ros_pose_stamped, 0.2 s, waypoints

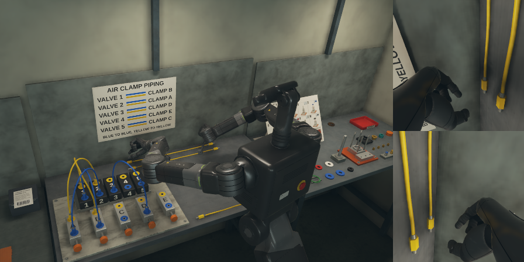R 613 -221 76, 13 -82 -56, 99 16 0, 13, tips 15 27 124, 15 67 126, 6 43 74, -10 40 66, -22 39 59. L 706 250 77, 40 72 -56, -87 49 0, 13, tips 15 -27 125, 15 -67 125, 6 -43 74, -10 -40 66, -21 -39 60. Base. Camera -611 905 1110, 66 -55 -52, -61 -79 5
right_pose: {position: {x: 0.6130, y: -0.2210, z: 0.0765}, orientation: {x: 0.574, y: 0.671, z: -0.304, w: 0.358}}
right_gripper: {position: 0.0129}
right_thumb: {thumb_x: 0.0152, thumb_y: 0.0271, thumb_z: 0.1239}
right_index: {index_x: 0.0154, index_y: 0.0666, index_z: 0.1257}
right_middle: {middle_x: 0.0062, middle_y: 0.0434, middle_z: 0.0737}
right_ring: {ring_x: -0.0103, ring_y: 0.0400, ring_z: 0.0658}
right_little: {little_x: -0.0217, little_y: 0.0394, little_z: 0.0593}
left_pose: {position: {x: 0.7064, y: 0.2500, z: 0.0769}, orientation: {x: -0.447, y: 0.763, z: 0.236, w: 0.402}}
left_gripper: {position: 0.0127}
left_thumb: {thumb_x: 0.0153, thumb_y: -0.0274, thumb_z: 0.1246}
left_index: {index_x: 0.0151, index_y: -0.0669, index_z: 0.1253}
left_middle: {middle_x: 0.0064, middle_y: -0.0433, middle_z: 0.0738}
left_ring: {ring_x: -0.0096, ring_y: -0.0400, ring_z: 0.0659}
left_little: {little_x: -0.0211, little_y: -0.0388, little_z: 0.0597}
base: {forward: 0.0000, left: 0.0000, turn_left: 0.000}

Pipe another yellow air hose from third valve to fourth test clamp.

right_pose: {position: {x: 0.6154, y: -0.2222, z: 0.0709}, orientation: {x: 0.578, y: 0.667, z: -0.306, w: 0.356}}
right_gripper: {position: 0.0130}
right_thumb: {thumb_x: 0.0152, thumb_y: 0.0269, thumb_z: 0.1240}
right_index: {index_x: 0.0153, index_y: 0.0663, index_z: 0.1257}
right_middle: {middle_x: 0.0063, middle_y: 0.0435, middle_z: 0.0740}
right_ring: {ring_x: -0.0104, ring_y: 0.0406, ring_z: 0.0651}
right_little: {little_x: -0.0212, little_y: 0.0392, little_z: 0.0594}
left_pose: {position: {x: 0.7095, y: 0.2483, z: 0.0715}, orientation: {x: -0.449, y: 0.761, z: 0.237, w: 0.403}}
left_gripper: {position: 0.0119}
left_thumb: {thumb_x: 0.0152, thumb_y: -0.0275, thumb_z: 0.1246}
left_index: {index_x: 0.0146, index_y: -0.0666, index_z: 0.1254}
left_middle: {middle_x: 0.0063, middle_y: -0.0435, middle_z: 0.0740}
left_ring: {ring_x: -0.0098, ring_y: -0.0400, ring_z: 0.0657}
left_little: {little_x: -0.0208, little_y: -0.0387, little_z: 0.0597}
base: {forward: 0.0000, left: -0.0001, turn_left: 0.000}
